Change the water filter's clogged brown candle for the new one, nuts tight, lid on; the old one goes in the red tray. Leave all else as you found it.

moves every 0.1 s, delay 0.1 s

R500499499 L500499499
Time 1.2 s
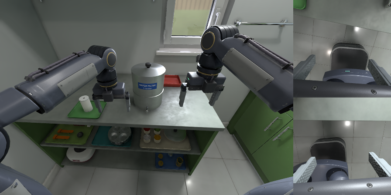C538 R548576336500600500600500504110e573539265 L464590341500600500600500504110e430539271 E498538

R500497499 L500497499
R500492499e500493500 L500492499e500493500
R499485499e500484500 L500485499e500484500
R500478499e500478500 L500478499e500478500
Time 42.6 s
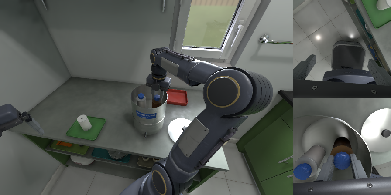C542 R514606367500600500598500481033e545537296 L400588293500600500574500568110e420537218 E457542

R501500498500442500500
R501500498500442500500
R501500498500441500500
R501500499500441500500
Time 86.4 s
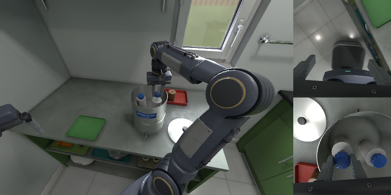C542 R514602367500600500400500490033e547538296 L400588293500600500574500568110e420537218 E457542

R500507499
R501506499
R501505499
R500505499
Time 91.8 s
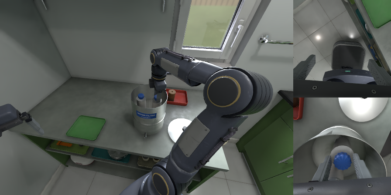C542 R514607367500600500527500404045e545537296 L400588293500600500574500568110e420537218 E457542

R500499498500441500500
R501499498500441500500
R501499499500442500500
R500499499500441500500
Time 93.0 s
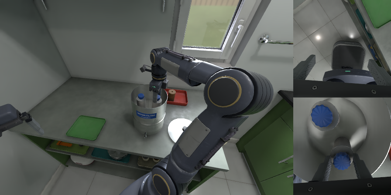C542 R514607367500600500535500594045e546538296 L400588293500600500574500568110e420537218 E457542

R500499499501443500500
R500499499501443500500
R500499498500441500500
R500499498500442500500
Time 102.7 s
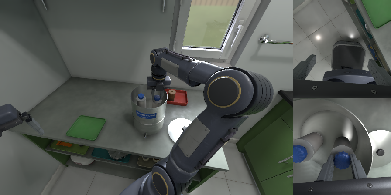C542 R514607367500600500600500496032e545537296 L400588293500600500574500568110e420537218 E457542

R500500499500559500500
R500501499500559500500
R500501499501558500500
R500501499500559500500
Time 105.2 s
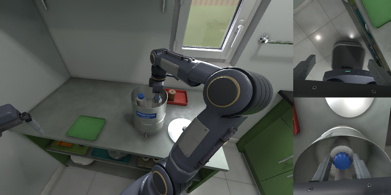C542 R514607367500600500497500400044e545537296 L400588293500600500574500567110e420537218 E457542

R501499499500443500500
R500499499500442500500
R500499499500442500500
R500499499500442500500
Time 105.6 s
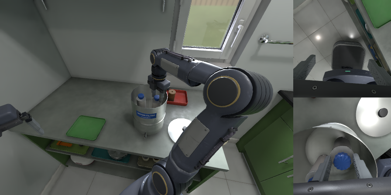C542 R514607367500600500571500430044e545537296 L400588293500600500574500567110e420537218 E457542

R500499499500441500500
R500499499500442500500
R500499499500442500500
R501499498500441500500
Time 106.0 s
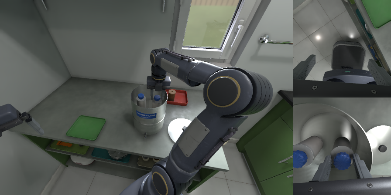C542 R514607367500600500600500506044e545537296 L400588293500600500574500568110e420537218 E457542

R501499498500441500500
R500499499500442500500
R500499499500441500500
R500500499500441500500
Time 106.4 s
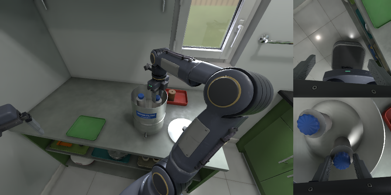C542 R514607367500600500562500578044e545537296 L400588293500600500574500568110e420537218 E457542

R500500499500441500500
R500499499500442500500
R500499499500441500500
R501499499501441500500
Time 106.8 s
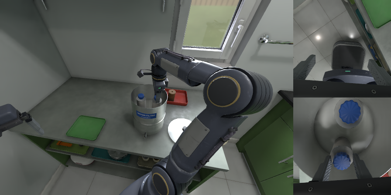C542 R514607367500600500474500597044e545537296 L400588293500600500574500568110e420537218 E457542

R501499499501440500500
R500499499500442500500
R500499499500454500500
R500499499500477500500
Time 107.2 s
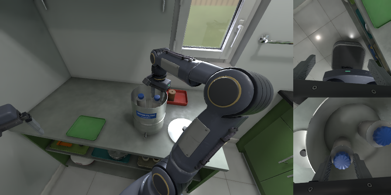C542 R514607367500600500416500555044e546537296 L400588293500600500574500568110e420537218 E457542

hold
hold
R500499499500500500478
hold
hold
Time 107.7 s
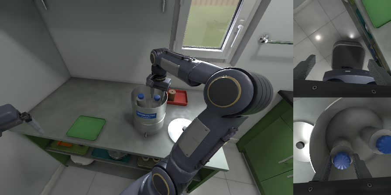C542 R514607367500600500410500544044e546537296 L400588293500600500574500568110e420537218 E457542

hold
hold
hold
R500500499500513500500
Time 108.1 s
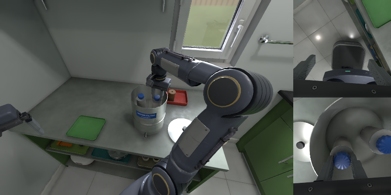C542 R514607367500600500410500544033e546537296 L400588293500600500574500567110e420537218 E457542

R500500499501535500500
R500500499501552500500
R500500499500557500500
R500500499500559500500
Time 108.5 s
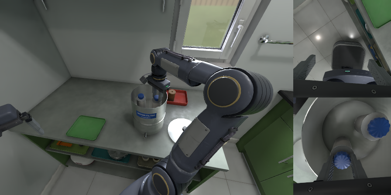C542 R514607367500600500454500589033e545537296 L400588293500600500574500568110e420537218 E457542

R500500499501558500500
R500500499501559500500
R500500499501559500500
R500500499501559500500
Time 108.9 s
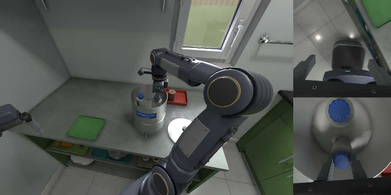C542 R514607367500600500525500597033e545537296 L400588293500600500574500568110e420537218 E457542

R500500500501558500500
R500500500501558500500
R500500500501558500500
R500501500501559500500
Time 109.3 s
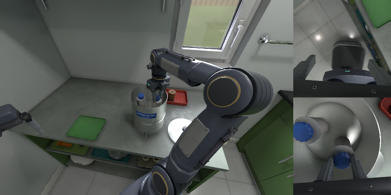C542 R514607367500600500589500546033e545537296 L400588293500600500574500568110e420537218 E457542

R500501500501558500500
R500501500501558499500
R500501500500559499500
R501501500500559500500
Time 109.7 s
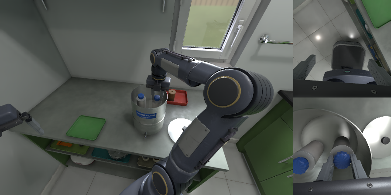C542 R514607367500600500594500466033e545537296 L400588293500600500574500568110e420537218 E457542

R501501500500559500500
R501501500500559500500
R501501500500558500500
R501501500500559500500
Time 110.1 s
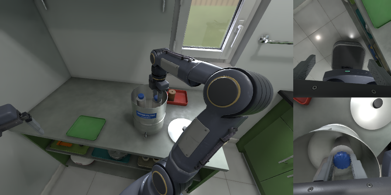C542 R514607367500600500528500404033e545537296 L400588293500600500574500568110e420537218 E457542

R501501500500559500500
R501501499500559500500
R501501499500559500500
R501501499500546500500
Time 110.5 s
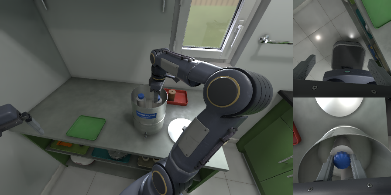C542 R514607367500600500457500410033e545537296 L400588293500600500574500568110e420537218 E457542

R501501499500524500500
hold
hold
R501501499500500500511
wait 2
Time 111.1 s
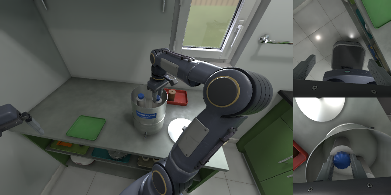C542 R514607367500600500430500428033e545537296 L400588293500600500574500568110e420537218 E457542

hold
hold
hold
R501499499500496500500
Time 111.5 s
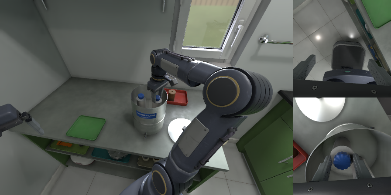C542 R514608367500600500430500428044e545537296 L400588293500600500574500568110e420537218 E457542

R500499499500477500500
R500499499500455500500
R500499499500444500500
R501499499500443500500
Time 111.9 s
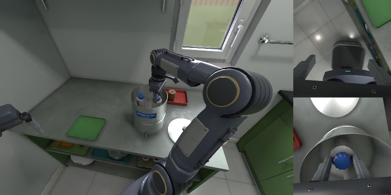C542 R514608367500600500466500406044e545537296 L400588293500600500574500567110e420537218 E457542

R500499499500442500500
R500499498500441500500
R500499498500441500500
R501499499500441500500
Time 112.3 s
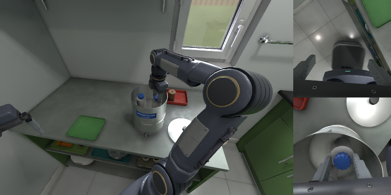C542 R514608367500600500547500412044e545537296 L400588293500600500574500568110e420537218 E457542

R500499499500442500500
R500499499500442500500
R500500499500441500500
R500499499500441500500
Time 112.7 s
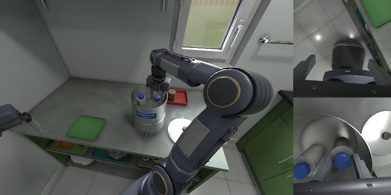C542 R514607367500600500597500475044e545537296 L400588293500600500574500568110e420537218 E457542

R500499499500441500500
R500499499500441500500
R501499499500442500500
R501499499500441500500
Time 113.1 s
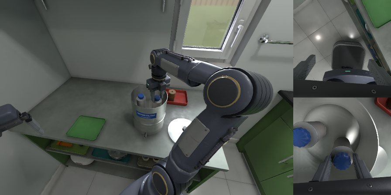C542 R514607367500600500583500556044e545537296 L400588293500600500574500568110e420537218 E457542

R500499499500443500500
R500499499500441500500
R500499499500442500500
R500500499500442500500
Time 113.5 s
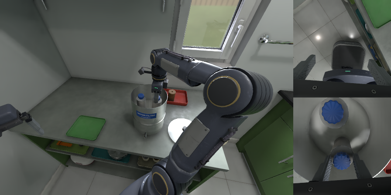C542 R514607367500600500514500599044e545537296 L400588293500600500574500568110e420537218 E457542

R500500498500442500500
R501499498500441500500
R501499499501442500500
R500499499501446500500
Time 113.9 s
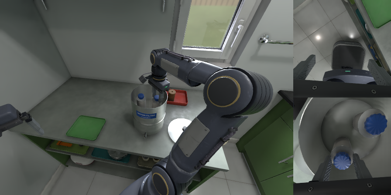C542 R514607367500600500436500577044e545537296 L400588293500600500574500568110e420537218 E457542

R500499499500465500500
hold
hold
R500499499500500500478
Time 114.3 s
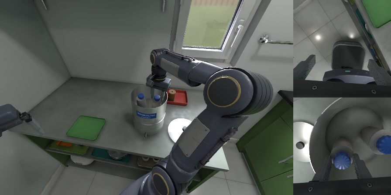C542 R514607367500600500410500545044e546537296 L400588293500600500574500568110e420537218 E457542

hold
hold
hold
hold
hold
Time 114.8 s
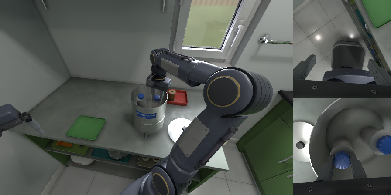C542 R514607367500600500410500544033e545537296 L400588293500600500574500567110e420537218 E457542

R500500499501504500500
R500500499501524500500
R500500499500545500500
R500500499500556500500
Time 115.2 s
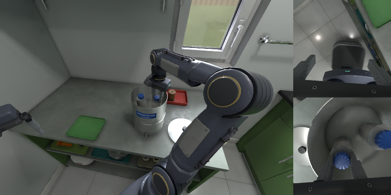C542 R514607367500600500429500570033e545537296 L400588293500600500574500568110e420537218 E457542

R500500499500558500500
R500501499500559500500
R500501499501558500500
R500501499501558500500
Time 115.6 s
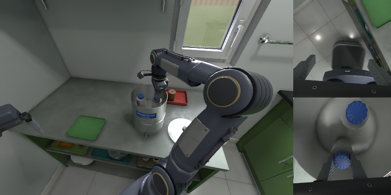C542 R514607367500600500504500600033e545537296 L400588293500600500574500568110e420537218 E457542

R500501499500558500500
R500501500501558500500
R500501500501559500500
R500502500501560500500
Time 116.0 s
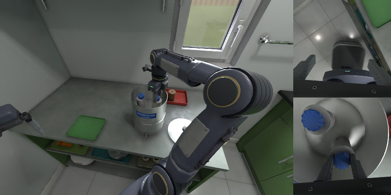C542 R514607367500600500570500571033e545537296 L400588293500600500574500568110e420537218 E457542

R500502500501557500500
R500502500501558500500
R500502500501559500500
R500502500501558500500
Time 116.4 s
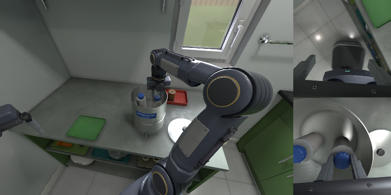C542 R514607367500600500599500487033e545537296 L400588293500600500574500568110e420537218 E457542

R501502500501559500500
R501502500500558500500
R501503500500559500500
R501503500500559500500
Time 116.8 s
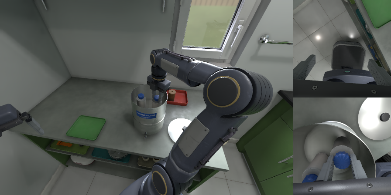C542 R514608367500600500556500417033e545537296 L400588293500600500574500568110e420537218 E457542

R501503500500556500500
R501503500500547500500
R501503499500536500500
R501503499500531500500
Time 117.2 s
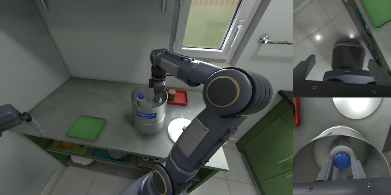C542 R514608367500600500492500400033e545537296 L400588293500600500574500567110e420537218 E457542

R501503499500529500500
R501503499500529500500
R501503499500530500500
R501502499500530500500
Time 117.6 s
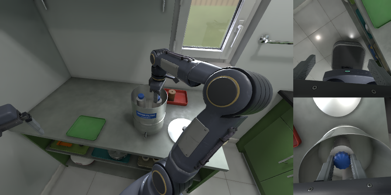C542 R514608367500600500457500410033e545537296 L400588293500600500574500568110e420537218 E457542

R501502499500528499500
R501502499500518499500
R501502499500509500500
hold
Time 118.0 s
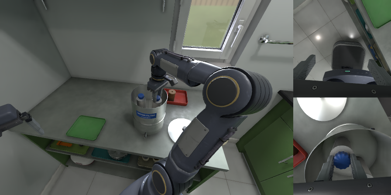C542 R514608367500600500432501426033e545537296 L400588293500600500574500568110e420537218 E457542

hold
R501502499500511500500
R501502499500519500500
R501502499500516500500
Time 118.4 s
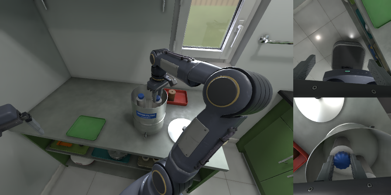C542 R514608368500600500424500435033e545537296 L400588293500600500574500568110e420537218 E457542

hold
hold
R501502498500502500500
hold
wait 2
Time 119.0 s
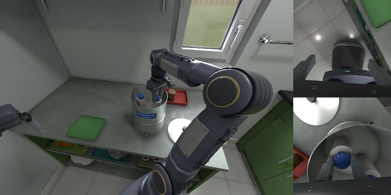C542 R514608367500600501420500440033e545537296 L400588293500600500574500568110e420537218 E457542

hold
hold
hold
Re496499499
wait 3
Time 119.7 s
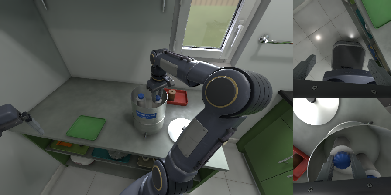C542 R514608367500600501420500440033e544537296 L400588293500600500574500568110e420537218 E457542

Re495498499
hold
hold
Re495499499
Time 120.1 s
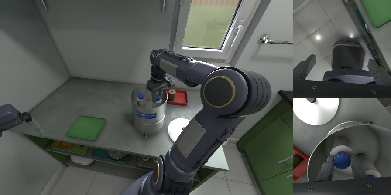C542 R514608367500600501420500440033e543537295 L400588293500600500574500567110e420537218 E457542

hold
hold
Re495498499
hold
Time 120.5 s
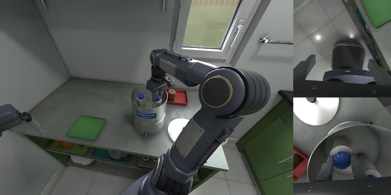C542 R514608367500600501420500441033e541536295 L400588293500600500574500567110e420537218 E457542

Re492498498
Re491498498
Re490498498
Re489497497
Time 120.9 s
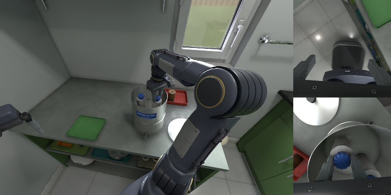C542 R514608367500600501420500441033e539535294 L400588293500600500574500568110e420537218 E457542

Re485497497
Re481497496
Re476497495
Re472497495
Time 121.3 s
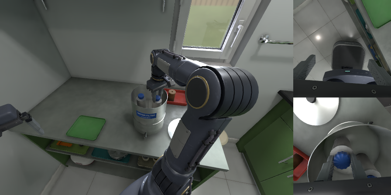C542 R514608368500600501420500441033e533534293 L400588293500600500574500568110e420537218 E457542

Re467497496
R501502498500502500500e464498497
R501502498500511500500e467500498
R501502498500521499500
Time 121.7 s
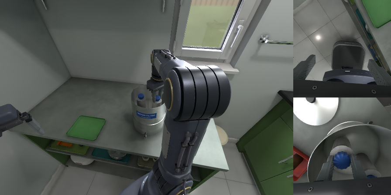C542 R514608368500600500419500442033e521533291 L400588293500600500574500567110e420537218 E457542

R501502498500519499500
R501501498
hold
hold
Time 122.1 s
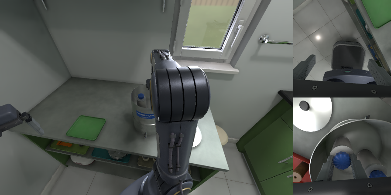C542 R514608367500600501409501459033e514533290 L400588293500600500574500568110e420537218 E457542

R501501498500501500513
hold
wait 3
R501500499500500500500
R500493499
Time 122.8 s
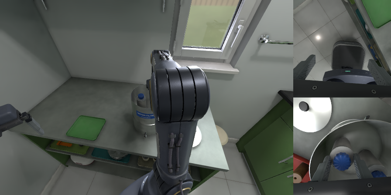C542 R514608367500600500409501459046e513533290 L400588293500600500574500568110e420537218 E457542

R500482499
R502471499500497500500
R505463497500491500500
R511464494500485500510
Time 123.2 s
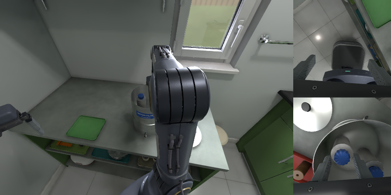C542 R515602367500600500409501458046e514533289 L400588293500600500574500568110e420537218 E457542

R521471490500481500500
R530483487500481500500
R535495486500480500500
R534508486499480500500
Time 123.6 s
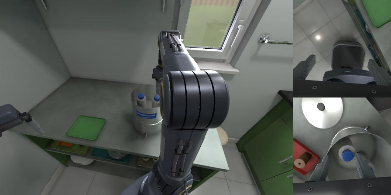C542 R524590363500600501424501435056e519533284 L400588293500600500574500567110e420537218 E457542

R530520487499481500500
R527527488500481499500
R524531490500480499500
R523533490500479500500
